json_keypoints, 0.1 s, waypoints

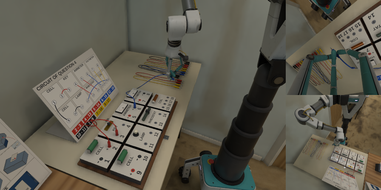R 394 -155 165, -3 -23 -97, 98 17 -7, 16, tips 0 3 196, 18 8 197, 18 -9 178. Base. Camera 444 753 711, 9 -79 -60, -99 -12 0
{"arm": {"points": [398.2, -127.0, 281.6, 376.4, -158.3, 166.3, 412.3, -152.0, 163.6], "thumb": [0.0, 3.1, 196.0], "index": [18.4, 8.3, 197.4], "middle": [18.4, -9.3, 178.3]}, "base": [0.0, 0.0, 0.000]}

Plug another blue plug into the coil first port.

{"arm": {"points": [384.2, -55.8, 272.5, 398.3, -103.4, 162.8, 418.6, -103.0, 167.2], "thumb": [0.0, 11.4, 192.7], "index": [0.4, -0.4, 191.0], "middle": [17.9, -10.4, 178.4]}, "base": [0.0, -0.1, 0.000]}
